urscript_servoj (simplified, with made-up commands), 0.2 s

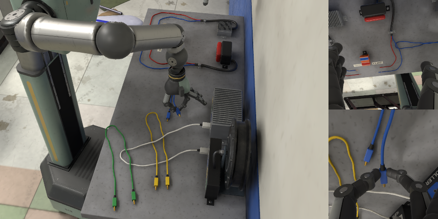R joints 106 11 -120 97 -66 8 136, 522 -56 908, 6 -7 -100, 78 63 1, 5, tips 0 -12 143, 23 104 128, 0 11 146, -23 103 128. L joints -30 143 38 96 -79 43 -138, 519 327 1192, 0 0 -100, 0 -100 0, 126, tips 0 76 145, 23 -74 147, 0 -74 147, -23 -74 147. Torso joints 746. Base. Camera 797 -948 1899, -23 64 -73, 94 35 1
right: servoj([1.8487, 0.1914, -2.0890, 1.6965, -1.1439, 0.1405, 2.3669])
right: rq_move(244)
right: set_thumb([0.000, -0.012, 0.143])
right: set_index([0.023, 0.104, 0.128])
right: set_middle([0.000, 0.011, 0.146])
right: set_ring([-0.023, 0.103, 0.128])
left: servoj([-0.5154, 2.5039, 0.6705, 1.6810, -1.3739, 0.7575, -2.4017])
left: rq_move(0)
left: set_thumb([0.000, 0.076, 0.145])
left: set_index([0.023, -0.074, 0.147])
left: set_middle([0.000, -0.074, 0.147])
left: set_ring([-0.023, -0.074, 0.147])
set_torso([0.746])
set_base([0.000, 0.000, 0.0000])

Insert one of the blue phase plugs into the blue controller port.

right: servoj([1.8861, 0.2000, -2.1365, 1.6985, -1.0753, 0.1514, 2.0982])
right: rq_move(255)
right: set_thumb([0.000, 0.025, 0.117])
right: set_middle([0.000, -0.041, 0.097])
